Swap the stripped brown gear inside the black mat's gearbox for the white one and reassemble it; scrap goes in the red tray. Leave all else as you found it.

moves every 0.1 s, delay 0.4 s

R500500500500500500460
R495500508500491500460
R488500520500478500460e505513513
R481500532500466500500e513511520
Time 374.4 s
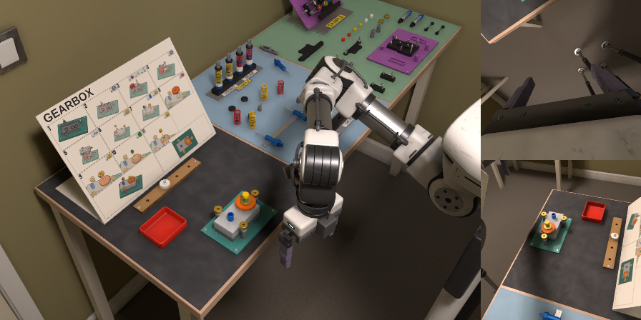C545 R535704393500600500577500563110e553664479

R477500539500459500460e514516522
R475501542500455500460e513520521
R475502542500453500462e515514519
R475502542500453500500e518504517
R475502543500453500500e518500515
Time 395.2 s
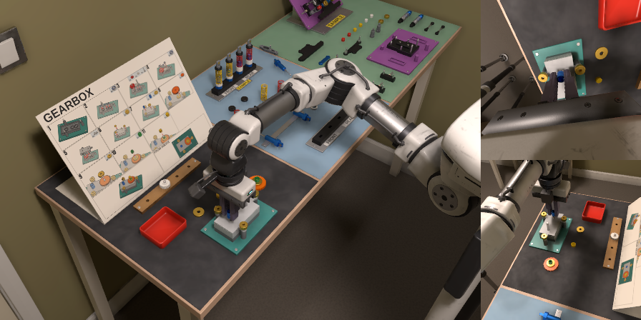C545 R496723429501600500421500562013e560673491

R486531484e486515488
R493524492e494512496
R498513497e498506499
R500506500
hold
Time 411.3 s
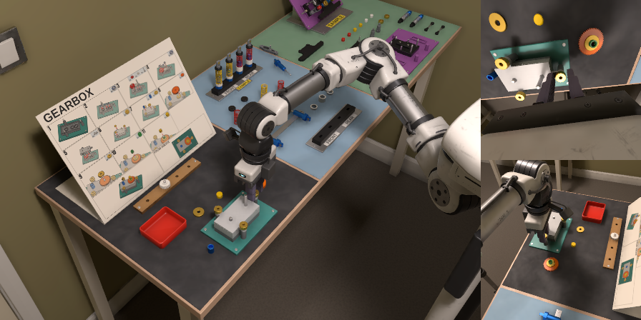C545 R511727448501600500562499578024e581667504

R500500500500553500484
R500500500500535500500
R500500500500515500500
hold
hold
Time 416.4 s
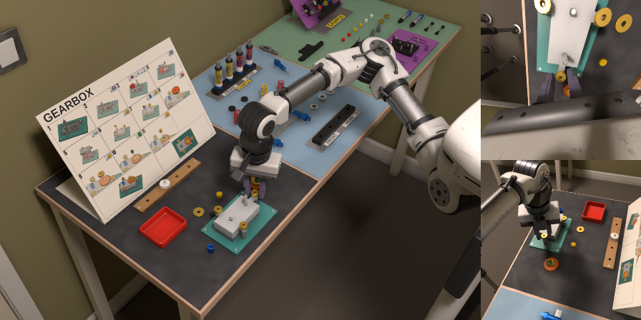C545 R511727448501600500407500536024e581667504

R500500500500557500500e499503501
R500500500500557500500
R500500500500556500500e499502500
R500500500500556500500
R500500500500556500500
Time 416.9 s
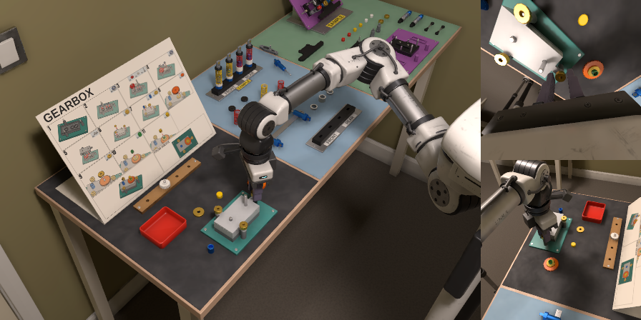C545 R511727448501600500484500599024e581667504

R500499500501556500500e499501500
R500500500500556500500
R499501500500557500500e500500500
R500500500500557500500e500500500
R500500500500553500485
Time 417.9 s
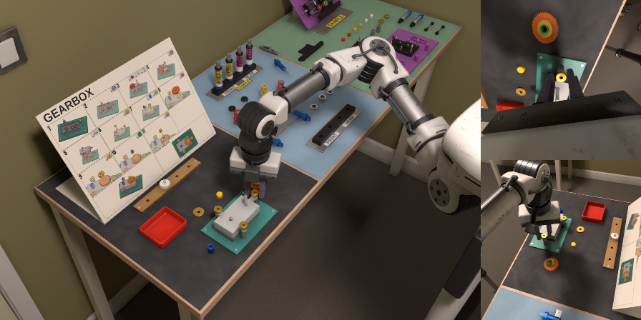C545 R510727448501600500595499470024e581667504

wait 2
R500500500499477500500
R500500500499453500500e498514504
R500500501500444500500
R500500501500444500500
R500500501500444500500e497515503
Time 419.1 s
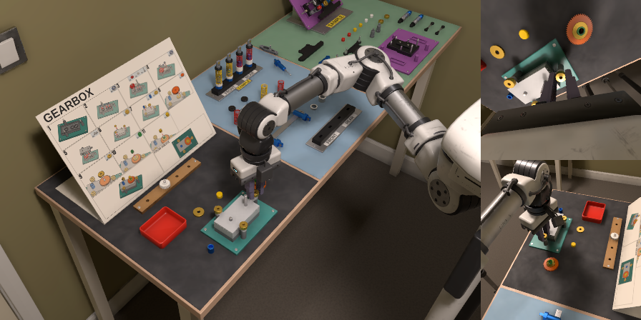C545 R511727448500600500577500564017e580674505

R500500501500444499500e496511500
R500500501500444500500
R500500501500444500500e503496501
R500500501500444500500e503491500
R500500501500444500500
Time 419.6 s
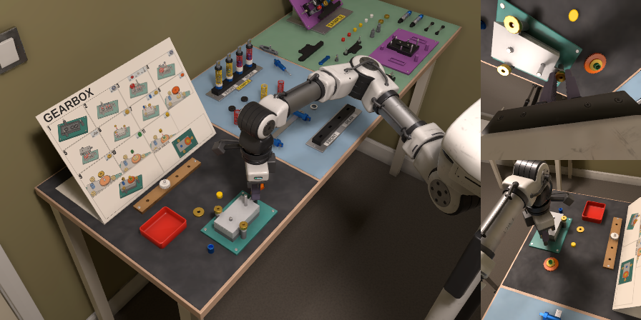C545 R511727448501600500483500599017e578681506

R500500501500444500500e498507500
R500500501500443500500e502494500
R500500501500443500500e502494500
R500500501500444500500e500501500
R500500501500444499500e500504501
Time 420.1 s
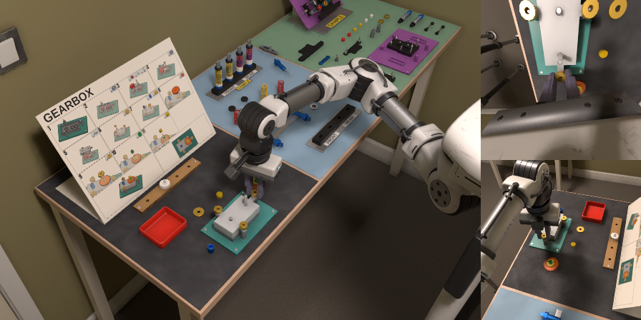C545 R511726448500600500406500535017e578683506

R500500501500444500500e502494500
R500500501500444500500e501496500
R500500501500444500500
R500500501500443500500e499504500
R500500501500443500500e501493499
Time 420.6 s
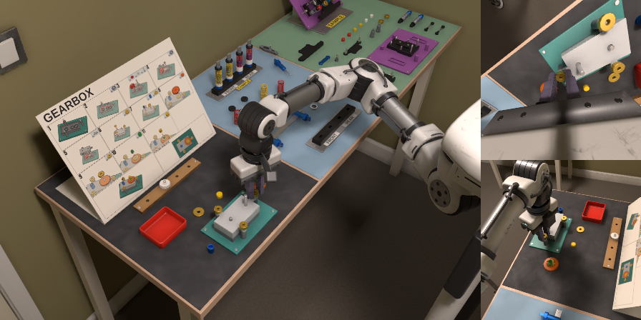C545 R511726448501600500423500437017e578683506

R500500501500447500510e502494500
R500500501500466500507
R500500501500489500500
R500500500500519500500
R500500499500544500500e502489499
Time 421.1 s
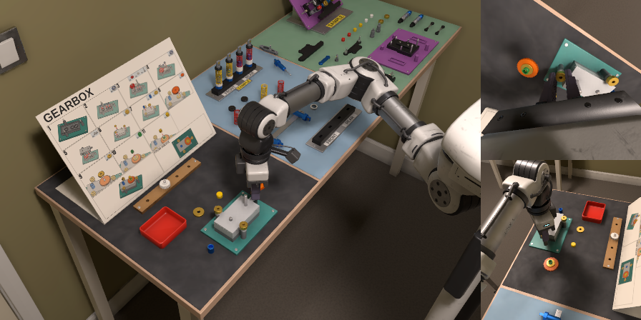C545 R511726448501600500516500401017e578682506

R500500500500555500500
R500500500500556500500e503486498
R500500500500556500500
R500500500501556500500e503485498
R500500500500556500500e503483497
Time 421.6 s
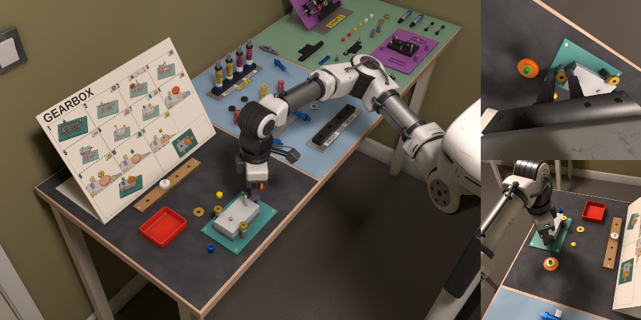C545 R510726448500600500494500400024e578680506

R500500499500557500500
R500500500500557500500e503484496
R500500500500556500500
R500499500500556500500e502492498
R500499500500556500500e500499500
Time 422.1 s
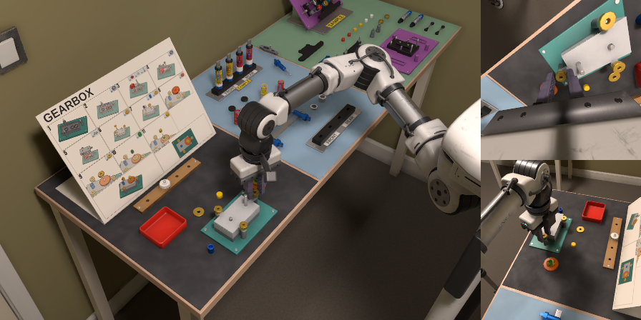C545 R511727448501600500411501455024e580673505

R500500500500556500500
R500501500500556500500e500501500
R500500500501557500500
R500500500500557500500e500497499
R500500500500556500500e499503501
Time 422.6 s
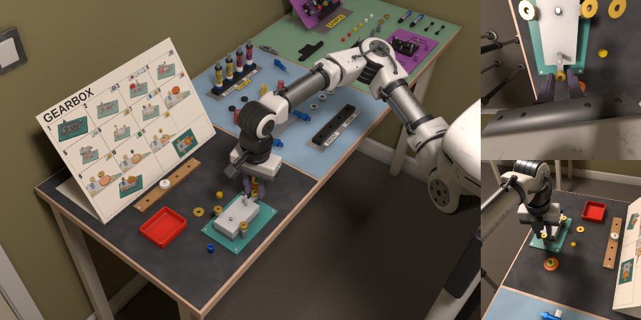C545 R511726448501600500416501554024e581667504

R500500500500556500500
R500500500500556500500e499504501
R500500500500556500500
R500501500500556500500e500498499
R500500500501557500500e499502500
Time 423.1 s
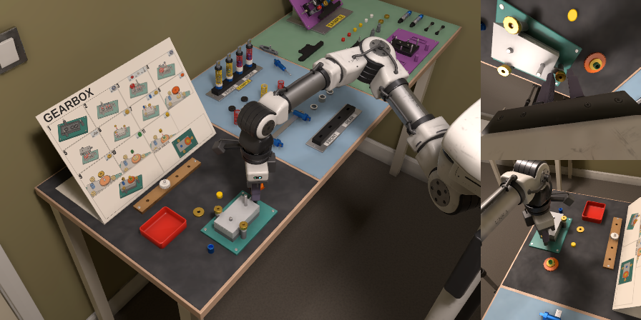C545 R511727448501600500505500600024e581667504

R500500500501557500500
R500500500500553501484e501497499
R500499500500534501500
R500500500500511500500
R500500500500481500500
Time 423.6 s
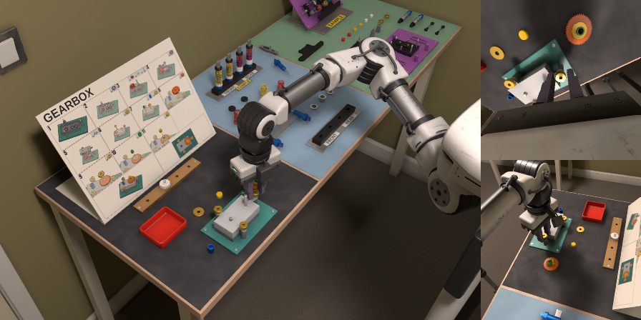C545 R511727448501600500589499546024e581667504

R500500500500457500500
R500500500500445500500
R500500500500443499500e496516503
R500500500500444499500
R500500500500444500500e497513502
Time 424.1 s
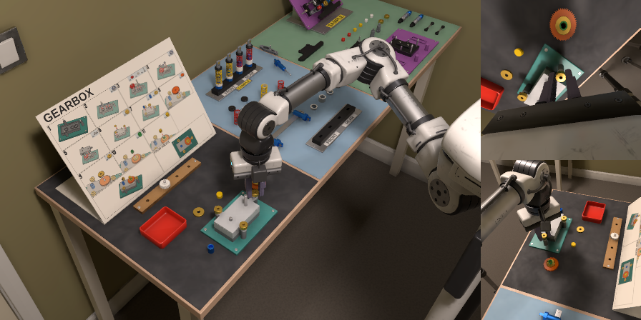C545 R511726448500600500596500527018e581667504

R500500500500444500500
R500500500500444499500e496512501
R500499501500443499500
R500499501500443500500e498511501
R500499501500444500500
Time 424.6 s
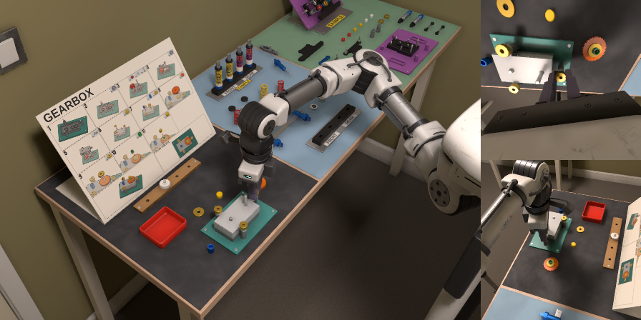C545 R511726448500600500525500597018e579676506

R500499501500444500500e501497500
R500499501500444500500e503490500
R500499501500444500500
R500499501500444500500e499504500
R500499501500444500500e501493499
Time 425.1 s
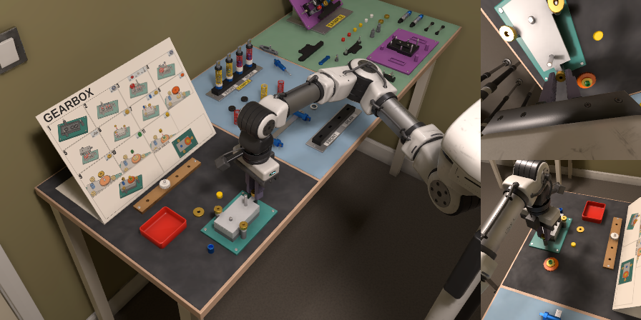C545 R510726448501600500429500570018e577683506

R500499501500444500500e502494500
R500498501500443500500
R500498501500443500500e500500500
R500498501500444500500e503491500
R500498501500444500500
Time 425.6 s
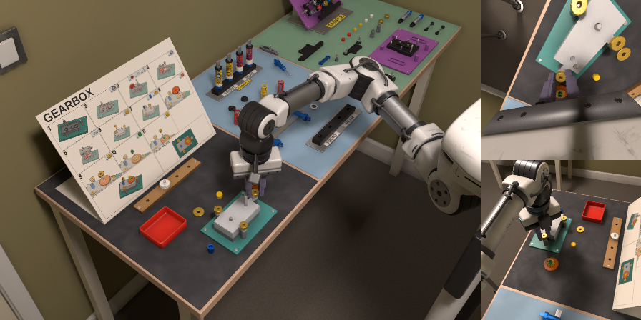C545 R511726448500600500403500474018e578682506

R500500500500444500500e498507500
R500501500500444500500
R500501500500447500500e497510500
R500500500500466500500
R500500500
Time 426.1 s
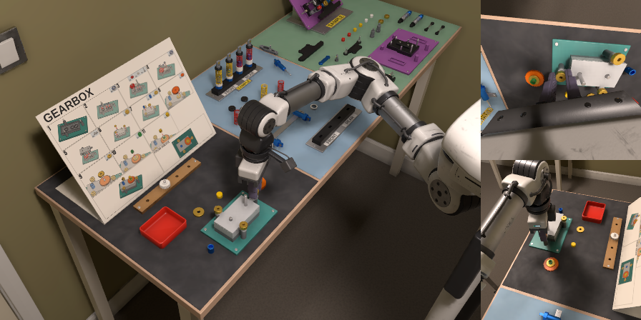C545 R511726448500600500475500403018e578682506

hold
hold
R501494501500519500500e505479499
R503488503500538500500e511465499
R508490507500548500500e515472501
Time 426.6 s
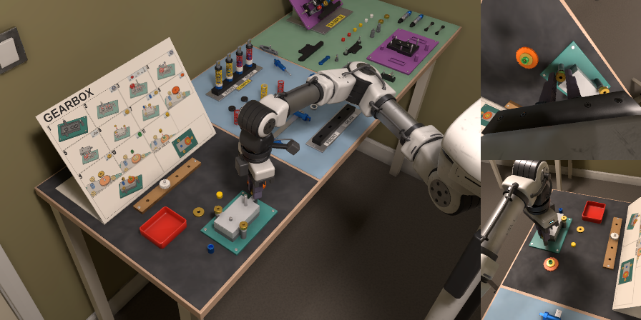C545 R511726448500600500535500406018e577686506

R512498511500552500500e518484504
R513505514500555500500e521489506
R513507513500555500500e521490505
R513508512500555500500e519497506
R513509512500555500500e518498505
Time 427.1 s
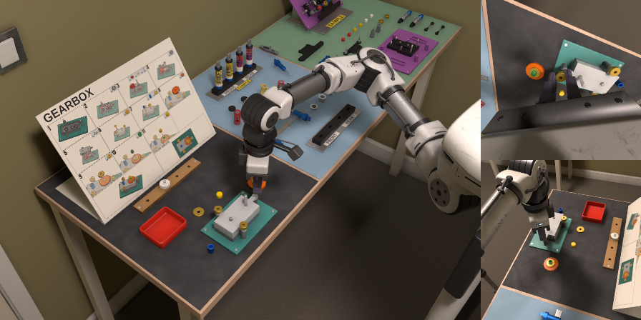C545 R513722450500600500480500402018e581676506

R513510513500555500500e519494504
R513511512500555500500e519490502
R512511512500555500500e518489501
R512511512500555500500e517489500
R512512511500555500500e516493501
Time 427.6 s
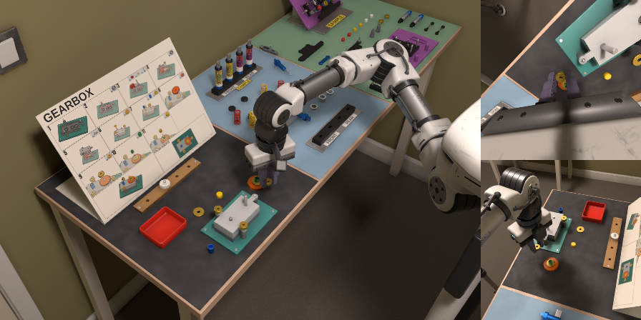C545 R520727457500600500406500466018e592672510

R511513510500552500500e514499502
R509515509500534500500
R507515507500514500500
R504510503
R501504501
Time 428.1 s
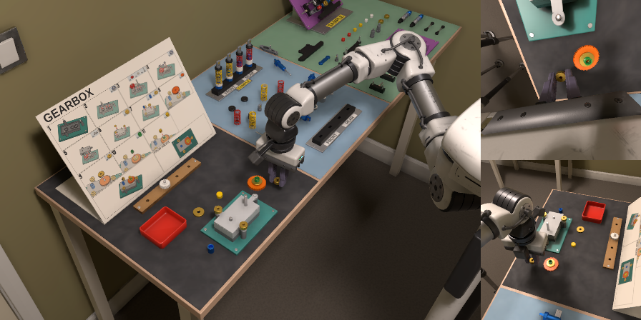C545 R526733463500600500422500562018e602667511

hold
hold
R499501500500500500510
R499501500500500500508
hold
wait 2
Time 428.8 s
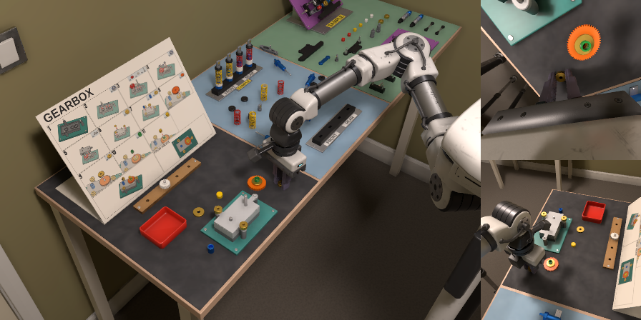C545 R529738466500600500437500578018e605669512

hold
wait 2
R500485500500504500500
R499470497500510500500e500494498
R493461488500527500500e489494496
R486460478500545500500e476493493
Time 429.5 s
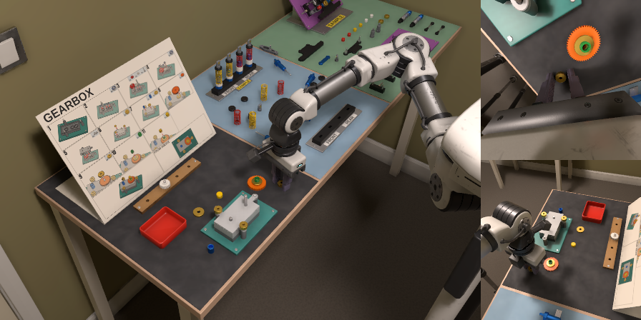C545 R528738466500600500437500578026e605669512

R481462470500554500500e468489489
R479466465500555500500e464484485
R477471461500555500500e460488483
R475476459500555500500e456497482
R473484458500556500500e456495478
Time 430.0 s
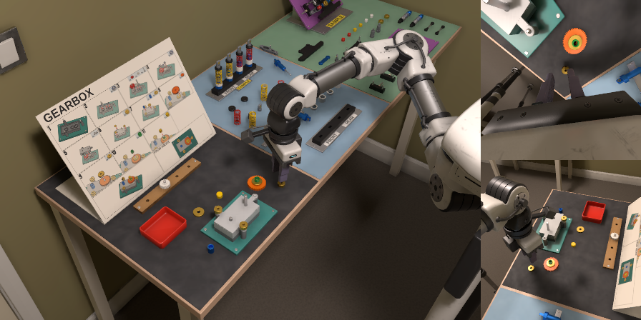C545 R525723461500600500471500596026e601666510

R473492457500556500500e458495476
R475505459500555501500e458507478
R478520464500553501500e465510481
R484535476500551501500e479505487
R492541487500547501500e490503493
